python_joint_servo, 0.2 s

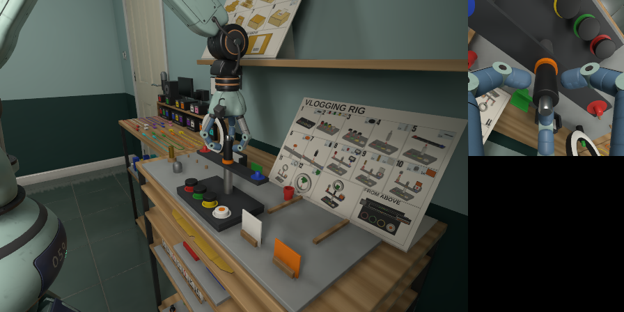R joints -9 20 104 -1 47 -112, 462 79 982, 1 1 -100, -52 85 1, 34, tips 0 -25 133, 22 12 133, -22 12 132. Torso joints 279. Base. Camera 281 -512 1195, 30 89 -35, 95 -32 1
arm.servo_j([-0.161, 0.358, 1.816, -0.015, 0.827, -1.946])
arm.gripper.move(0.034)
arm.move_thumb(0.000, -0.025, 0.133)
arm.move_index(0.022, 0.012, 0.133)
arm.move_middle(-0.022, 0.012, 0.132)
torso.move(0.279)
base.move(0.000, 0.000, 0.000)

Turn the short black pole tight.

arm.servo_j([-0.163, 0.358, 1.816, -0.021, 0.828, -2.421])
arm.gripper.move(0.029)
arm.move_thumb(0.000, -0.020, 0.133)
arm.move_index(0.018, 0.010, 0.133)
arm.move_middle(-0.018, 0.010, 0.132)
